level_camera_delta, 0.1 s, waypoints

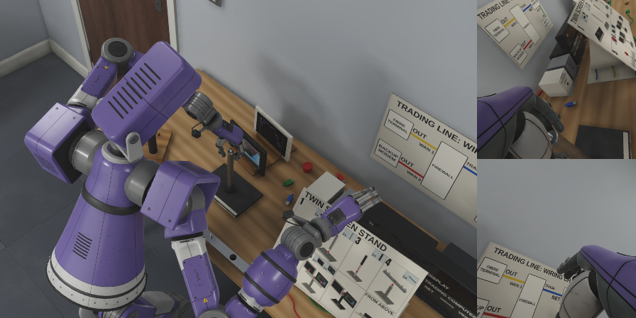R 356 1173 824, 61 57 55, 58 -79 18, 96, tips 15 -12 123, 21 106 124, 4 106 125, -12 107 122. L 14 1336 1129, -1 100 0, -100 -1 8, 27, tips 15 -26 124, 24 -68 125, 7 -67 125, -10 -40 66. Base. Camera 2320, 2 77 64, 100 -3 0

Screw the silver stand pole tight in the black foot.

R499499500500499499500t500500500i500500500m500500500r500500500 L501499501501425499499t500499500m500501500r500500499 B500500500
